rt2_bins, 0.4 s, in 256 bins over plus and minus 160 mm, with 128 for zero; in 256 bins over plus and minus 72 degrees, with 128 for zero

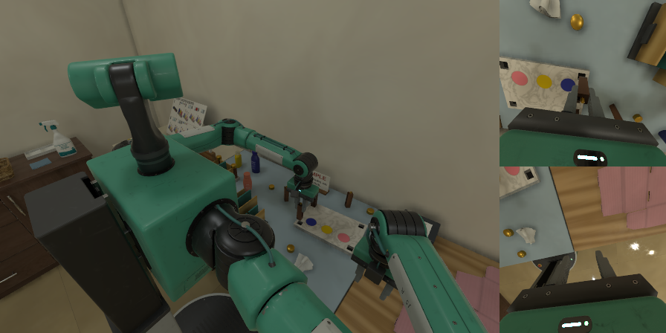R 306 -441 201, 1 0 -100, -5 -100 0, 50. L 501 -114 110, 1 1 -100, -7 100 1, 19. Base. Camera -91 -458 772, 57 60 -56, 70 -71 -6

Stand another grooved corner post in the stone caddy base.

0 128 128 128 128 128 128 139 128 128 125 128 128 128 255 128 128 128
